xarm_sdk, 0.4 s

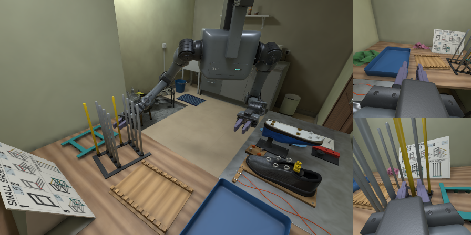R 341 -609 143, 96 -28 1, -28 -96 0, 26. L 446 8 230, 78 -61 -14, -62 -78 -9, 26. Base. Camera 1069 -276 644, -86 -1 -51, -3 100 3
right.set_servo_cartesian([341.0, -609.4, 143.5, -6.5, -89.5, 170.0])
right.set_gripper_position(235)
left.set_servo_cartesian([446.2, 7.6, 230.0, -148.4, -80.4, -69.7])
left.set_gripper_position(237)
base.move(0.0, 0.0, 0.0)

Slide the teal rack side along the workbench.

right.set_servo_cartesian([330.8, -606.9, 146.2, -14.1, -89.8, 177.8])
right.set_gripper_position(236)
left.set_servo_cartesian([446.4, 7.3, 230.2, -148.3, -80.5, -69.8])
base.move(0.1, -0.1, 0.0)
